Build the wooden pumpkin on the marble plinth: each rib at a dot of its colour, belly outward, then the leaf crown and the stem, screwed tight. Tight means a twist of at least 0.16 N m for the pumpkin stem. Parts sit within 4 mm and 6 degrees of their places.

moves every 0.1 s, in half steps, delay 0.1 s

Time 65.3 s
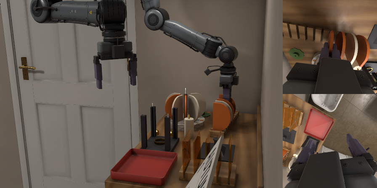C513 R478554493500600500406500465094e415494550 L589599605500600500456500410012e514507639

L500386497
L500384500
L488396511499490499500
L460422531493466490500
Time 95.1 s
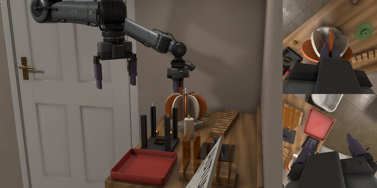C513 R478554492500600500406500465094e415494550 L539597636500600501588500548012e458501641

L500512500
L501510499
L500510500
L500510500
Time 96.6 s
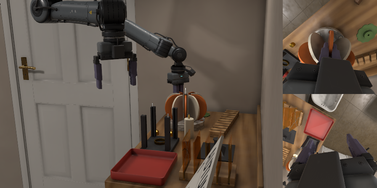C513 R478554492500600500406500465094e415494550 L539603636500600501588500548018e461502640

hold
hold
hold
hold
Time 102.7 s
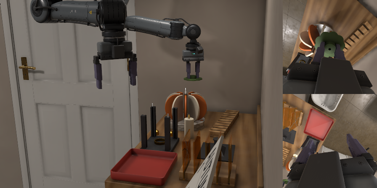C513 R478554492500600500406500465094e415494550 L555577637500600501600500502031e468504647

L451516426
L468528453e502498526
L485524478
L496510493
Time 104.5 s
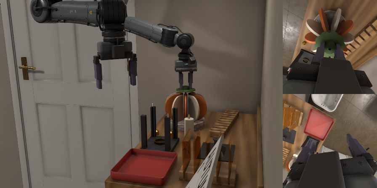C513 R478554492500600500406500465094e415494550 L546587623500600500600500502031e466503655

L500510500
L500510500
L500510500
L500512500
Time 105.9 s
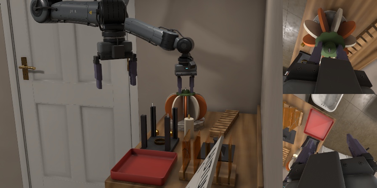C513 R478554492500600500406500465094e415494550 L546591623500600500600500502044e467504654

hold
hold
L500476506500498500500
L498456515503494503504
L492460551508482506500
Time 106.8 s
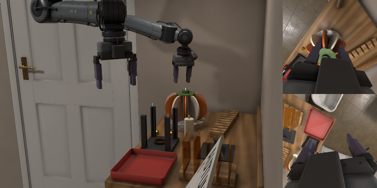C513 R478554492500600500406500465094e415494550 L543582644492599511596505528058e463502657

L482502622524458508504
L484514615525460507500
L487532601522466504500
L492556562514480501500
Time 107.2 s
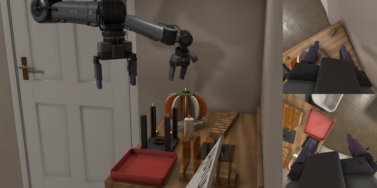C513 R478554493500600500406500465094e415494550 L539584670481595524582502557062e465501665

L498578521506492500500e530512491
L501586501
L500584500
L500584497
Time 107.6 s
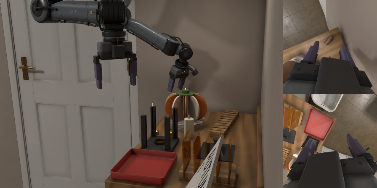C513 R478554493500600500406500465094e415494551 L538602676479594527578500562062e471503663

L500576497
L501542499
L500512500
hold
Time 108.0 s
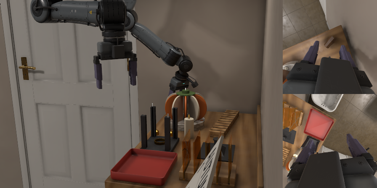C513 R478554492500600500406500465094e415494551 L538614676479594527578500562062e479506659

hold
L501518499
L501538499500502500500
L501544499
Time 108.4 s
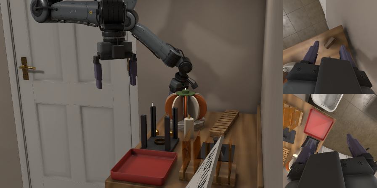C513 R478554493500600500406500465094e415494551 L538617676479594527578500562062e481506659

L500542500
L500536500
L500530500
L500522500
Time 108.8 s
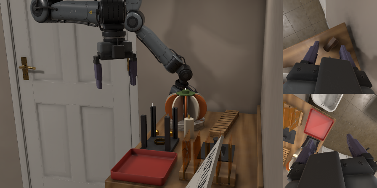C513 R478554492500600500406500465094e415494551 L538626676479594527579500561062e488508656

L500516500
L500508500
L500502500
hold
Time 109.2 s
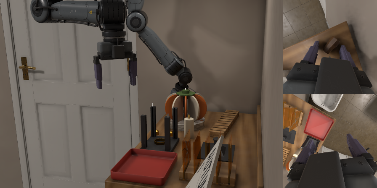C513 R478554492500600500406500465094e415494551 L538629676479594527579500561062e492508655

hold
L500500500500500500460
L500500500500500500460
L500500500500500500460
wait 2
L500500500500500500460
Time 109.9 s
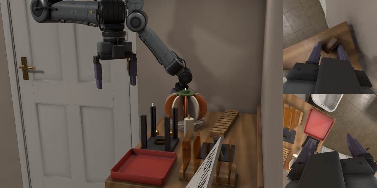C513 R478554492500600500406500465094e415494551 L538629676479594527579500561039e492508655

L500500500500500500468
hold
hold
hold
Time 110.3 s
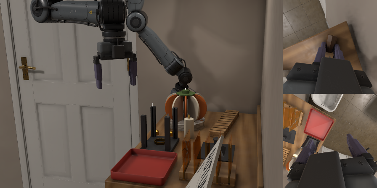C513 R478554492500600500406500465094e415494551 L538629676479594527579500561026e492508655

hold
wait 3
Le499498517
Le501496531
Le505494536
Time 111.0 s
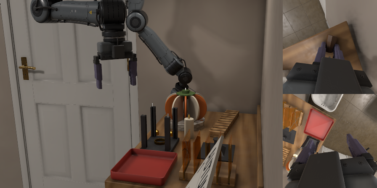C513 R478554492500600500406500465094e415494551 L538629676479594527579500561026e492508657

Le508492536
Le511492533
Le513492532
L500492500e504494529
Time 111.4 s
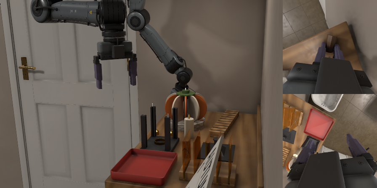C513 R478554493500600500406500465094e415494551 L538629676479594527579499561026e494506664

L500466500
L500438500
L499412501
L500394500499500499500
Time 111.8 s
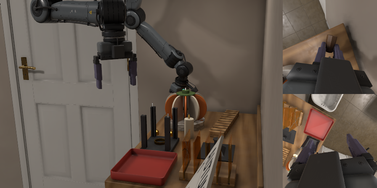C513 R478554492500600500406500465094e415494550 L538619676480594527579500561026e488504671

L501388499493500493500
L503388494487496482500e406478486
L508388490477492469500
L513392485468490456500
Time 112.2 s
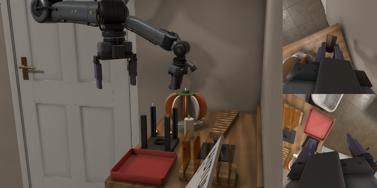C513 R478554493500600500406500465094e415494551 L539594674490598519578496563026e468500671

L513408467463490447500e422488365
L511430444460488444500e439476410
L512460418456488446500e436460475
L513482396453490446500e434452511
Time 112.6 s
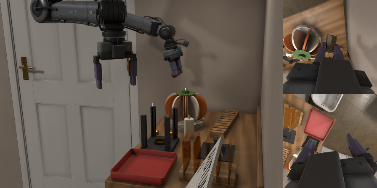C513 R478554492500600500406500465094e415494550 L542576665529595492568486572026e450496648

L512490380450490445500e444456516
L511488376449492447500e463468510
L512486383449492447500e484486504
L509488397447494448500e504506496
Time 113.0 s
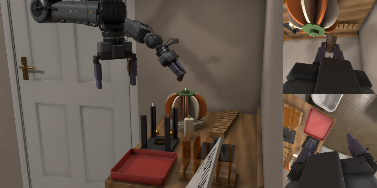C513 R478554492500600500406500465094e415494550 L545573638564568463558490581026e439487650

L505492420451496453500e527524491
L505502446459496461500e543534493
L504520472476498476500
L500530492
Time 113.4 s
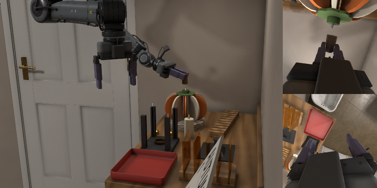C513 R478554492500600500406500465094e415494551 L547573623581529449553499585026e443491649

L499520499
hold
L500500500500500500500
hold
hold
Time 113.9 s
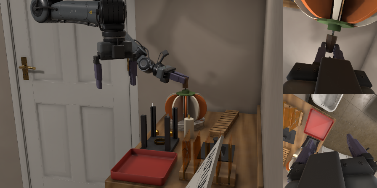C513 R478554492500600500406500465094e415494551 L547576622582526449553500585026e448494650

L501502501
L501506501499500501500
L503510500
L503512500499500501500
L503510500499500501500
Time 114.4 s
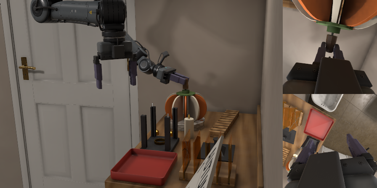C513 R478554492500600500406500465094e415494551 L547578622581527448553501585026e449495650

L503508500499500501500
hold
hold
L501500499500500500500
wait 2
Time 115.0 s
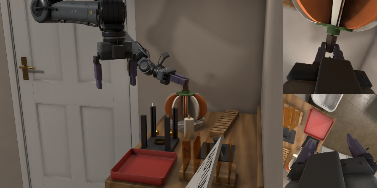C513 R478554493500600500406500465094e416494551 L547578622581526448554502584026e450496651

hold
L500500500
hold
hold
hold
L500500500500500500515
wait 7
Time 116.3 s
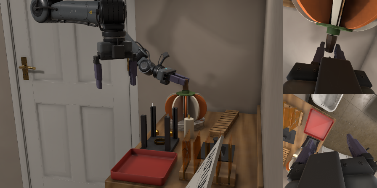C513 R478554492500600500406500465094e415494551 L547578622581526448554502584038e450496651

L501500499503500503500
L503500497513500520500
L503498497524500538500e456472478
L501492499532500550500e455466498
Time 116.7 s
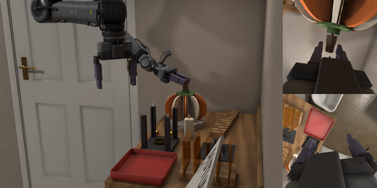C513 R478554492500600500406500465094e415494551 L548578622578538450554502584041e447494649

L501486501537500555500e467472508
L500484503540498558500e488490508
L496482501540498558500e508508500
L494480503537500558500e527524488
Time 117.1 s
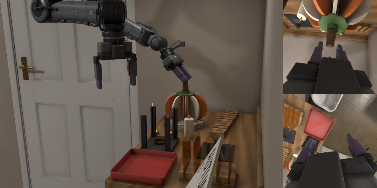C513 R478554493500600500406500465094e415494551 L548575622552579467552501585041e441489649

L494480503537500558500e550538489
L496478501537500555500e571546516
L493478501533500551500e595550557
L493482501525502539500
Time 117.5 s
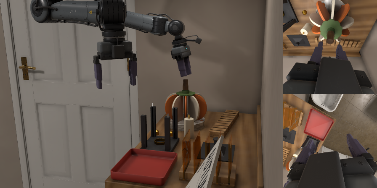C513 R478554492500600500406500465094e415494551 L546570622514599491552500586041e451496649

L496492504515502522500
hold
hold
hold
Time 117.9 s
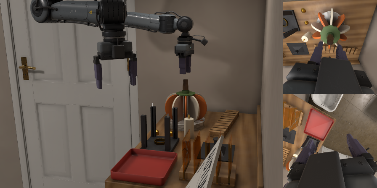C513 R478554492500600500406500465094e415494551 L545568623500600500552500585041e464501659

hold
hold
R500508500e500508500 L500508500e499508499
R500522500e500522500 L500524500e499522499
R500536500e501536501 L500538500e500536497
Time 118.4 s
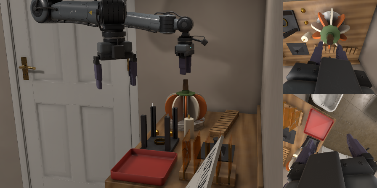C513 R478555492500600500406500465094e416495551 L546569623500600500552500585041e464502659

R500548500e507542507 L501548499e500542497
R500550500e511544509 L500550500e500542497
R500544500e504542504 L501544501e499540499
R500540500e499540499 L500540500e500540500
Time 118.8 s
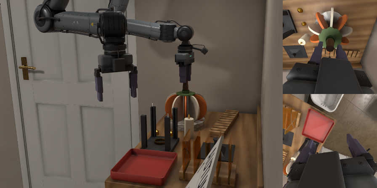C513 R478565493500600500406500465094e417504552 L546579623500600500552500585041e464511658

R500532500e492538491 L500532500e500540503
R500516500e485528487 L500516500e501530504
hold
hold
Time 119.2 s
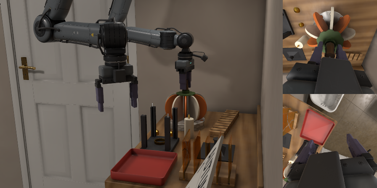C513 R478571493500600500406500465094e415512551 L546586623500600500552500585041e464519659

hold
R500502500
hold
hold
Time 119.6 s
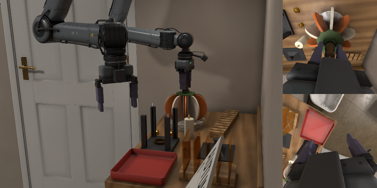C513 R478571492500600500406500465094e415512551 L545586623500600500552500585041e464519659

L503500500500500500495
L503500500500526500500
L500500500500562500500
L500500500500554500500
L500500500499522499500
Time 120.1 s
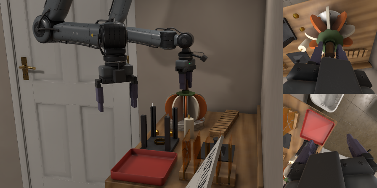C513 R478571492500600500406500465094e415512551 L546586623500600500570500571038e463519658

hold
L499502501500500500489
hold
hold
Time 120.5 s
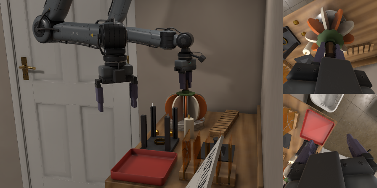C513 R478571492500600500406500465094e415512551 L546586623501600500577499564027e463519658

L500500500500530500500
L500500500500574500497
L500500500500596500497
L500500500500600500500
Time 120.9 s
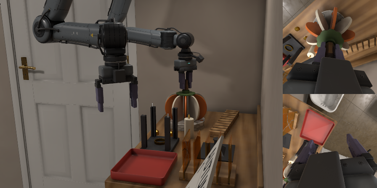C513 R478571492500600500406500465094e415512551 L546586623501600500591499540027e462519657

L500500500500600500500
L500500500500600500500
L500500500501600499500
L501500501501600499500
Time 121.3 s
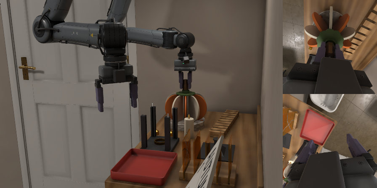C513 R478571492500600500406500465094e415512551 L546586623500600499593499464027e462519654

L501500501501600501497
L501500501501598501500
L503500500500598500500
L501500499500600500500
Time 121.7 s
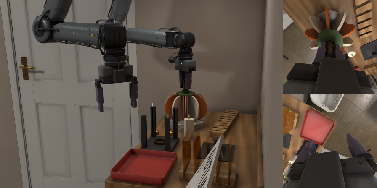C513 R478571492500600500406500465094e415512551 L546586623500600500541500409027e464520652

L501500499500600500500
L501500499500600500500
L501500499500600500500
L501500499500600500500
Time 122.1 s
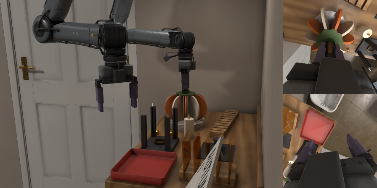C513 R478571492500600500406500465094e415512551 L546586623500600500465500406027e467522649

L501500499501600499500
L501500499501600499500e507502505
L501500499500600500500e497498506
L501500499500600500500e499498501
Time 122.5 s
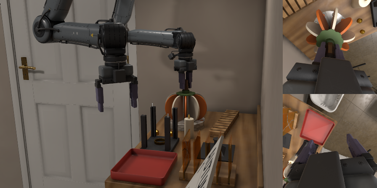C513 R478571493500600500406500465094e415512551 L546586623500600500409500458027e470523647

L501500499500600500500e501500499
L500500500500600500500e500500500
L500500500500600500500e500500500
L500500500500600500500e500500500
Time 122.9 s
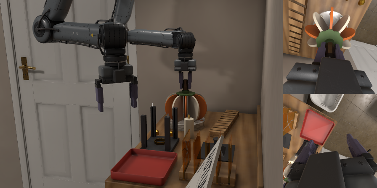C513 R478571492500600500406500465094e415512551 L546586623500600500406500533027e469523647

L500500500500600500500e500500500
L500500500500600500500e500500500
L500500500500600500500e500500500
L500500500500600500500e499500501
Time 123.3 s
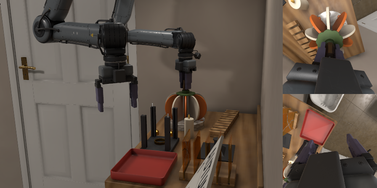C513 R478571492500600500406500465094e415512551 L546586623500600500456500590027e470522647

L500500500500602500500e499500501
L500500500500602500500e501500501
L500500500500600500500e503502500
L500500500500598500500e501502499
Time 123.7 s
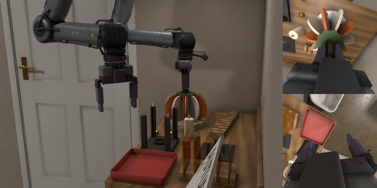C513 R478571492500600500406500465094e416512551 L546586623500600500532500595027e470522647

L500500500500570500500
L500500500500528500500
hold
hold
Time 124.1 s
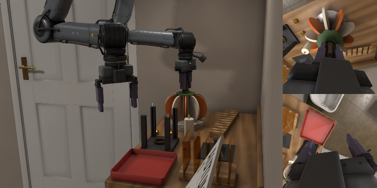C513 R478571492500600500406500465094e416512551 L546586623500600500574500567027e470523646

L500500500500500500509
hold
hold
hold
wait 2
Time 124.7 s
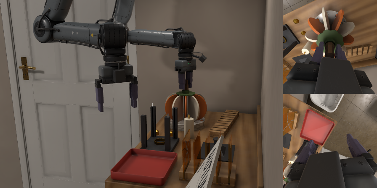C513 R478571492500600500406500465094e416512551 L546586623500600500574500567036e470523646

L500500500500488500500
L500500500500448500500
L500500500500412500500
L500500500500400500500
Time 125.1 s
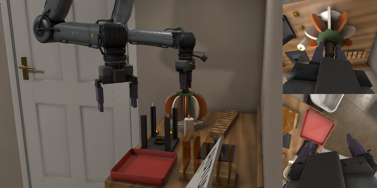C513 R478571492500600500406500465094e416512551 L546586623500600500553500585036e469522647

L500500500500400500500
L500498500500400500500
L500498500500400500500
L500500500501400499500
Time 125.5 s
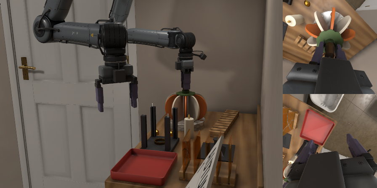C513 R478571492500600500406500465094e416512551 L546586623500600500478500597036e466521650

L500500500501400499500
L500500500500400500500
L500500500499400499500
L500500500500400500500
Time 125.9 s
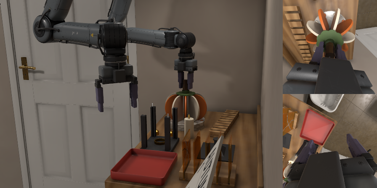C513 R478571492500600500406500465094e416512551 L546586623500600500415500553036e463520653

L499500501500400500500
L500500497500400500500
L500500500500400500500
L501500501500400500500
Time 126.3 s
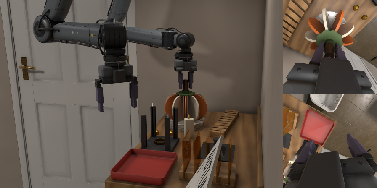C513 R478571492500600500406500465094e416512551 L546586623500600500402500478036e462519656

L500500500500400500500
L500500500500400500500
L500500500500400500500
L500500500500400500500
